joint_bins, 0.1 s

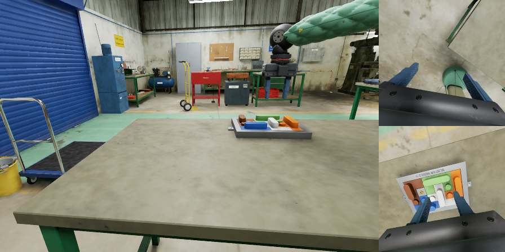R joints 116 44 -122 81 -70 80 52, 901 -376 134, -1 0 -100, -36 -93 0, 55. L joints 111 74 -91 119 104 -103 46, 612 427 238, 0 0 -100, 0 -100 0, 110. Torso joints 529. Camera 282 138 262, 92 -24 -32, -26 -97 -3

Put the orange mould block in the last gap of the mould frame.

128 125 129 124 129 130 127 140 128 128 128 128 128 128 128 255 128
